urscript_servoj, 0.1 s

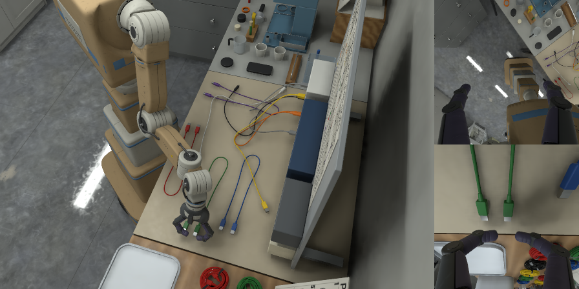R joints -16 10 88 85 15 -83 -47, -140 -678 24, -31 -21 -93, 57 -82 -1, 27, tips 0 -22 130, 0 21 130. L joints 161 -3 -147 73 -82 82 -140, 358 198 556, 0 0 -100, 0 -100 0, 126, tips 0 75 146, 0 -74 147. Torso joints 580. Base. Camera -298 -1099 1177, 31 48 -82, 82 -57 -3
servoj([-0.2816, 0.1763, 1.5423, 1.4904, 0.2605, -1.4511, -0.8131]) # right
rq_move(201) # right
set_thumb([0.000, -0.022, 0.130]) # right
set_index([0.000, 0.021, 0.130]) # right
servoj([2.8040, -0.0536, -2.5643, 1.2715, -1.4377, 1.4280, -2.4426]) # left
rq_move(0) # left
set_thumb([0.000, 0.075, 0.146]) # left
set_index([0.000, -0.074, 0.147]) # left
set_torso([0.580])
set_base([0.000, 0.000, 0.0000])

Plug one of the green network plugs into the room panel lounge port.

servoj([-0.2674, 0.1839, 1.5487, 1.4187, 0.2541, -1.3858, -0.8068]) # right
rq_move(202) # right
set_base([0.000, 0.000, -0.0002])
